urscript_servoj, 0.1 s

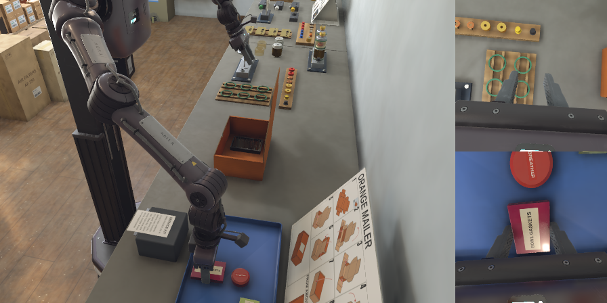R joints 58 46 -88 34 -59 5 75, 493 -519 20, 0 0 -100, 6 -100 0, 57. L joints 74 95 -100 122 -38 -23 106, 439 384 208, 50 0 -86, 1 -100 0, 40. Torso joints 946. Base. Camera 656 -1054 851, -17 77 -62, 98 22 1
servoj([1.0059, 0.8100, -1.5401, 0.5865, -1.0318, 0.0929, 1.3040]) # right
rq_move(124) # right
servoj([1.2974, 1.6514, -1.7395, 2.1318, -0.6607, -0.4023, 1.8553]) # left
rq_move(162) # left
set_torso([0.946])
set_base([0.000, 0.000, 0.0000])

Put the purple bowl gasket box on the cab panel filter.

servoj([1.0048, 0.8186, -1.5371, 0.5987, -1.0330, 0.0890, 1.3067]) # right
rq_move(128) # right
set_base([0.000, 0.000, -0.0001])
